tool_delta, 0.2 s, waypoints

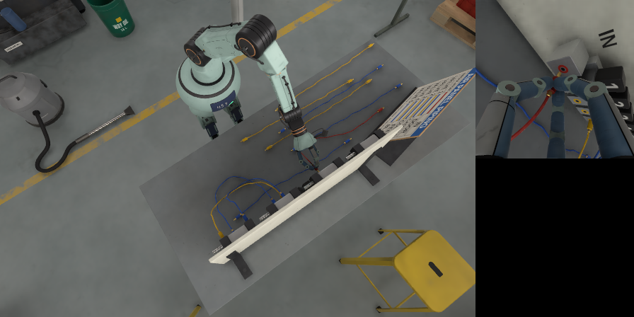R 232 1135 402, 41 54 -74, -62 -43 -66, 5, tips 0 -11 144, 7 3 144, -9 11 146. Base. Camera 2083, -8 93 36, 100 8 0

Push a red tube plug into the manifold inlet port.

R504500501497501501495t500506497i500499500m506493496
